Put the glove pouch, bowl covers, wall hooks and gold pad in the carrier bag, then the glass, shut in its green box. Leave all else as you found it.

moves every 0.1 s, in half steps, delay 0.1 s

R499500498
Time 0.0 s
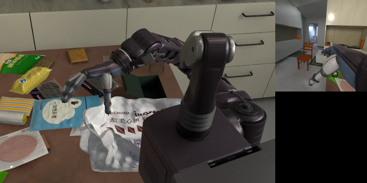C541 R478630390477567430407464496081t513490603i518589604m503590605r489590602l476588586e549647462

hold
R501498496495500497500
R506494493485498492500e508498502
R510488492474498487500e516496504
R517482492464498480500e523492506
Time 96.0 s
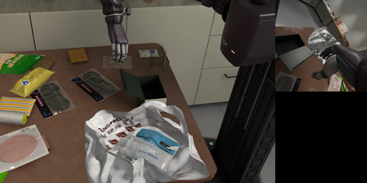C541 R491679516484598493544501410055t513505604i517572606m504573605r489574602l477574592e527630589

B499499454
R502498499 B499499465
B500500477
B500500488
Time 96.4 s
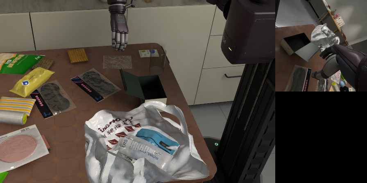C541 R492679531483598495534501406055t513505604i517572606m504573605r489574602l477574592e536630599

hold
hold
hold
hold
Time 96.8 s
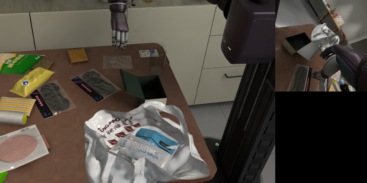C541 R492679531483598495533501406055t513505604i517572606m504573605r489574602l477574592e536629600

hold
hold
hold
hold
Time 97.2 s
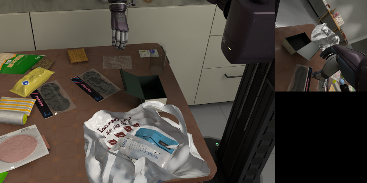C541 R492679531483598495533501406055t513505604i517572606m504573605r489574602l477574592e536629600

hold
hold
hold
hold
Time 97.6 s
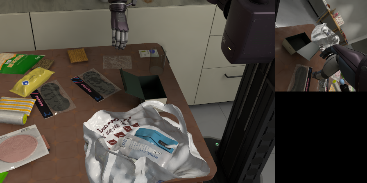C541 R492679531483598495533501406055t513505604i517572606m504573605r489574602l477574592e536629600

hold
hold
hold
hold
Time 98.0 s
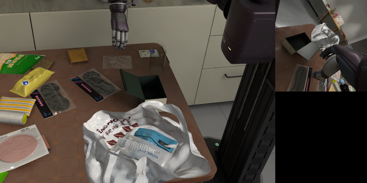C541 R492679531483598495533501406055t513505604i517572606m504573605r489574602l477574592e536629600

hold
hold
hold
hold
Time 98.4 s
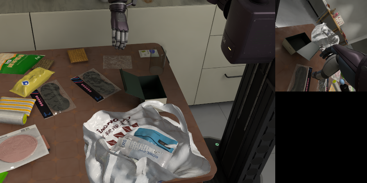C541 R492679531483598495533501406055t513505604i517572606m504573605r489574602l477574592e536629600

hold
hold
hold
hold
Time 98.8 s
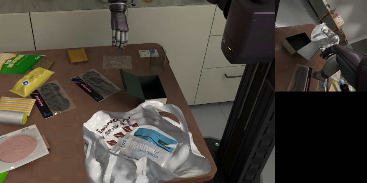C541 R492679531483598495533501406055t513505604i517572606m504573605r489574602l477574592e536629600

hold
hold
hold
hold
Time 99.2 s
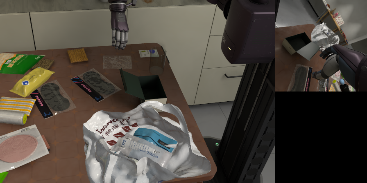C541 R492679531483598495533501406055t513505604i517572606m504573605r489574602l477574592e536629600

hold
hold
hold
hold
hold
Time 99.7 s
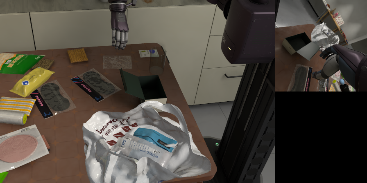C541 R492679531483598495533501406055t513505604i517572606m504573605r489574602l477574592e536629600

R506500510t500497500i500504500m500503500r500504500l500504499
R512500526500502502500t500488500i500513500m500512500r500513500l500511495
R520500552499504504500r500511500
R526500577499506506500
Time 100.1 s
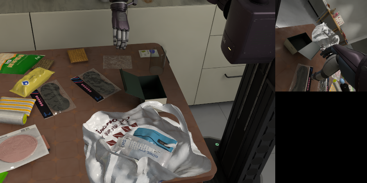C541 R493679536482598495532501405076t512495605i517584606m504583606r489584603l477583588e539630604

R533500597499506506500l500502499
R538500609499506506500m500501500e581514578
R541502616499508506500e588514574
R541504616499508506500e592518567
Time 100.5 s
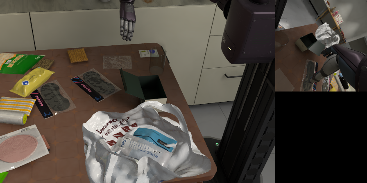C541 R500679557477597494527501404080t512493604i517585605m504585605r489585602l477585587e555633619

R542506610499508504500e591520556
R548510605499506504500e591522548
R555516592499506504500
R563526584
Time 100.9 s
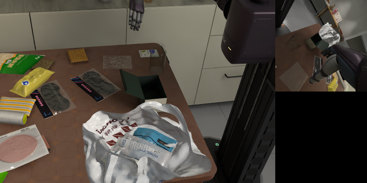C541 R509682578473596494523500403080t512493604i517585605m504585605r489585602l477585587e573637629

R568532573500504502500
R572538566
R571542553500502502500
R564548541
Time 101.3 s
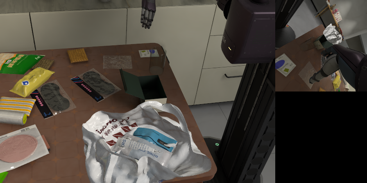C541 R523689592472596494521500402080t512493604i517585605m504585605r489585602l477585587e591642633

R551558525500502500500
R541566510
R530566495
R523560489
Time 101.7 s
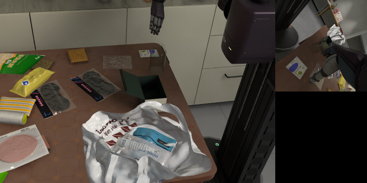C541 R532701595471596494520500402080t512493604i517585605m504585605r489585602l477585587e599644634

R515544489
R510528492e504508499
R505514495
hold
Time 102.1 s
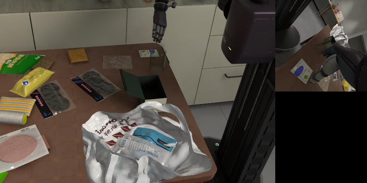C541 R534708594471596494520500402080t512493604i517585605m504585605r489585602l477585587e600645634

hold
hold
hold
hold
R499500498
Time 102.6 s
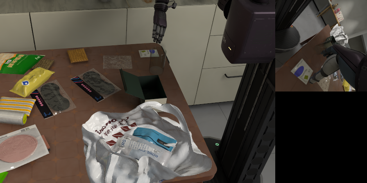C541 R534708594472596494520500402080t512493604i517585605m504585605r489585602l477585587e600645634

hold
hold
hold
hold
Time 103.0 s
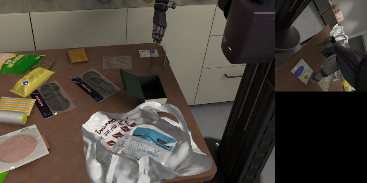C541 R534708594472596494520500402080t512493604i517585605m504585605r489585602l477585587e599645634

hold
hold
hold
hold
hold
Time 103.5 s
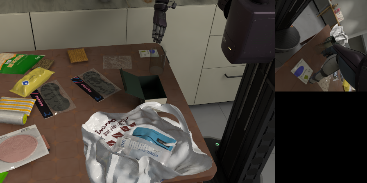C541 R534708594472596494520500402080t512493604i517585605m504585605r489585602l477585587e599645634

hold
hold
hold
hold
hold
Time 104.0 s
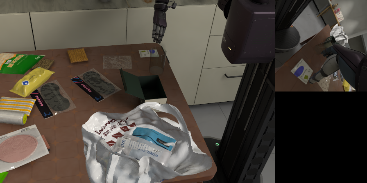C541 R534708594472596494520500402080t512493604i517585605m504585605r489585602l477585587e599645634

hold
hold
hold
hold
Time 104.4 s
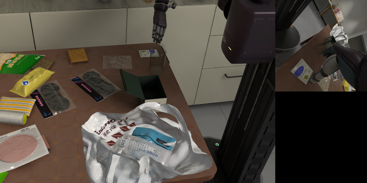C541 R534708594472596494520500402080t512493604i517585605m504585605r489585602l477585587e599645634

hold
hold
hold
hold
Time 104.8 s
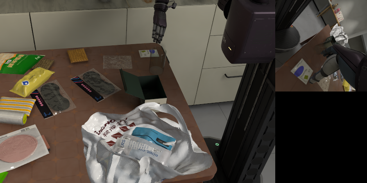C541 R534708594472596494520500402080t512493604i517585605m504585605r489585602l477585587e599645634

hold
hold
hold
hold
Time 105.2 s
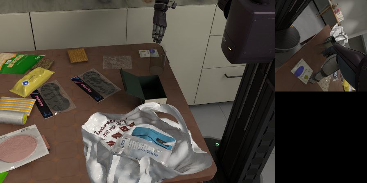C541 R534708594472596494520500402080t512493604i517585605m504585605r489585602l477585587e599645634

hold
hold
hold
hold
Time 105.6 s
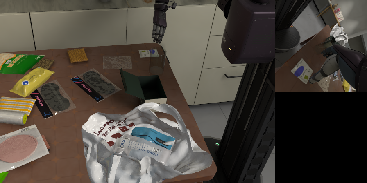C541 R534708594472596494520500402080t512493604i517585605m504585605r489585602l477585587e599645634

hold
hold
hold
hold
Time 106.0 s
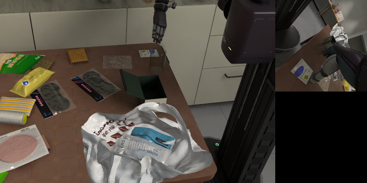C541 R534708594472596494520500402080t512493604i517585605m504585605r489585602l477585587e599645634

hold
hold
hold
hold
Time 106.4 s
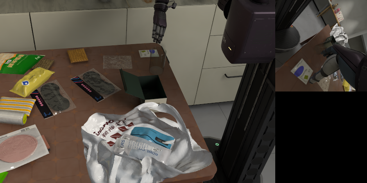C541 R534708594472596494520500402080t512493604i517585605m504585605r489585602l477585587e599645634

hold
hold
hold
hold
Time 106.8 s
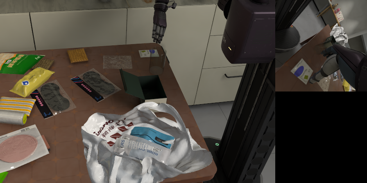C541 R534708594472596494520500402080t512493604i517585605m504585605r489585602l477585587e599645634

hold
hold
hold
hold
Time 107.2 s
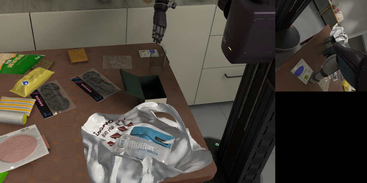C541 R534708594472596494520500402080t512493604i517585605m504585605r489585602l477585587e599645634

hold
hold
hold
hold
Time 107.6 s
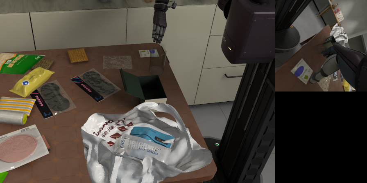C541 R534708594472596494520500402080t512493604i517585605m504585605r489585602l477585587e599645634

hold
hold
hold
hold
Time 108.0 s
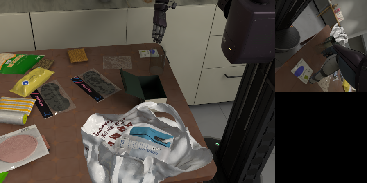C541 R534708594472596494520500402080t512493604i517585605m504585605r489585602l477585587e599645634

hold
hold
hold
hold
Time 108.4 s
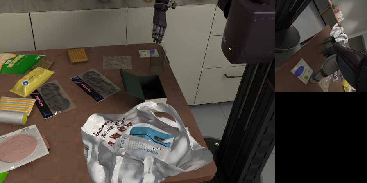C541 R534708594472596494520500402080t512493604i517585605m504585605r489585602l477585587e599645634

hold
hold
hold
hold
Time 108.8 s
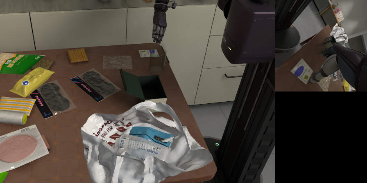C541 R534708594472596494520500402080t512493604i517585605m504585605r489585602l477585587e599645634

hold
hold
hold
R496508499t500504500i500497500m500496500r500497500l500501500
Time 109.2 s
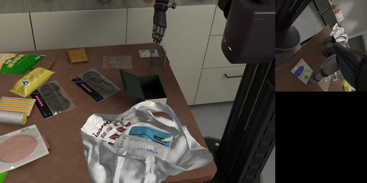C541 R534708594472596494520500402080t512493604i517585605m504585605r489585602l477585587e599645634

R492520500
R485540500500502500500i500497500
R481554501500504500500t500507501l500496502
R479564503t500499500l500497502
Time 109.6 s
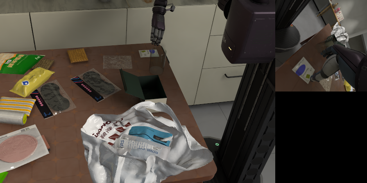C541 R531715594472596494519499402071t513498605i517581606m504582605r489583602l477584588e594644634

R478566505502504500500t500499500
R483560504
R487550501
R494538499500502502500
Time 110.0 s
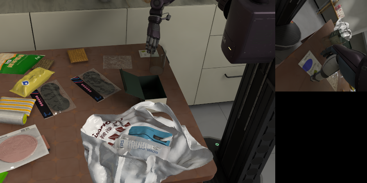C541 R528727595472596495517500401071t513498605i517581606m504582605r489583602l477582589e584644632

R498526500
R500516500
R500510498
hold
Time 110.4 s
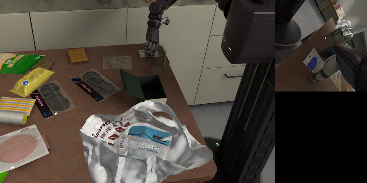C541 R527731595471596495516500401071t513498605i517581606m504582605r489583602l477582589e581645632

hold
hold
hold
hold
hold
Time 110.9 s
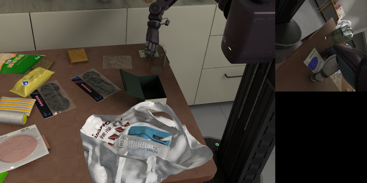C541 R527731595471596495516500401071t513498605i517581606m504582605r489583602l477582589e581645631

hold
Rt500504500i500497500m500495500r500496500l500498501
hold
Rt500504500i500497500m500495500r500496500l500497501
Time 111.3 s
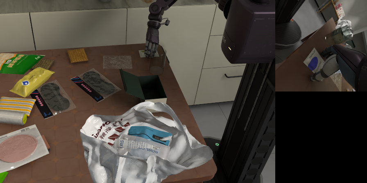C541 R527731595471595495516500401067t513500605i517579606m504579605r489580602l477582589e581645631

Rt500504500i500497500m500495500r500496500l500496502
Rt500504500m500495500r500496500
Rt500504500i501497500m500495500r500495500l500491502
Rt500503500i501497500m500495500r500495500
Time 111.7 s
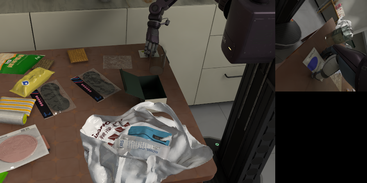C541 R527731595471595495516500401057t513505605i517576606m504573605r489575602l477577591e581645632

Rt500503500m500495500r500495500
R500500498t500503500i500497500m500495500r500495500l500497500
Rt500504500i500497500m500495500r500495500l500497500
R500502498i500496500m500495500r500495500
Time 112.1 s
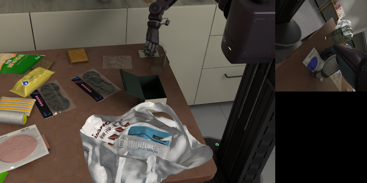C541 R527731595471595495516500401049t513508605i518574606m504567606r489569602l477569592e581645631

Rt500504500m500495500r500495500l500497499
Rt500504500i500496500m500495500r500495500
Rt500504500m500495500r500495500l500496500
Rt500505500i500496500m500494500r500495500l500494500
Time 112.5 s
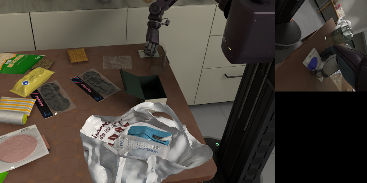C541 R528731595471595495516499401041t513512605i518572606m504560606r489563602l477565591e581645631

Ri500496500m500494500r500494500
Rt500505500i500496500m500494500r500494500l500495500
Rt500505500i500496500m500494500r500494500l500495500
Rt500505500i500495500m500494500r500494500l500495500
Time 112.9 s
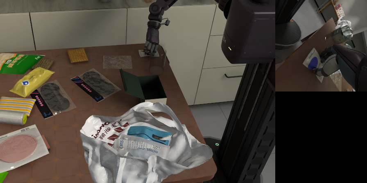C541 R528731595471596495516499401033t513517605i517571605m504554606r489555602l477558592e581645631

R498502500t500506500m500494500r500494500l500495500
Rt500506500i500495500m500493499r500494500l500495500
Rt500507500i500495500m500493499r500494500l500495500
Rt500507499m500493499r500494500l500495500
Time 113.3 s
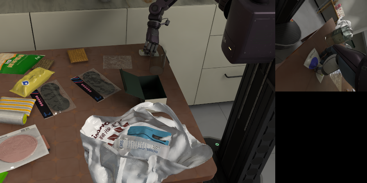C541 R527731595471595495516499401023t512522605i517568605m504547606r489548603l477552592e581645631

Rt500508500i501495500m500494500r500494500l500495500
R500502500i501495500m500494500r500494499l500495500
Rt501507499m500495499r500495499l500495500
Rt501509499i500494500l500495500
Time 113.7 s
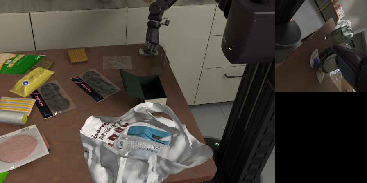C541 R527731595471595495516499401012t512528606i518565606m504541606r489540602l477545592e581645631

R500502498i500494500l500495500
Rt500503499i500494500
Ri500493500
R500502500i500493500
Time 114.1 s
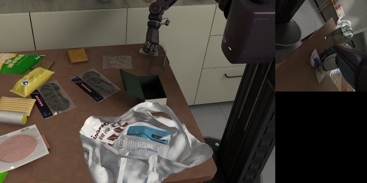C541 R527731595471595495516500401008t512529606i517561606m503541607r489538602l477540592e581645631

R500502500i500492499m500498499
Ri500491499
Ri500492499
R500500498i500493499
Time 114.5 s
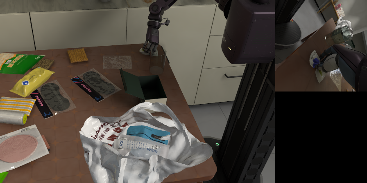C541 R527731595471595495516500401005t513529605i517553606m503540606r489538602l477540592e581645631

Ri500493499
Ri500494500
R500502498i500495500
Ri500494499
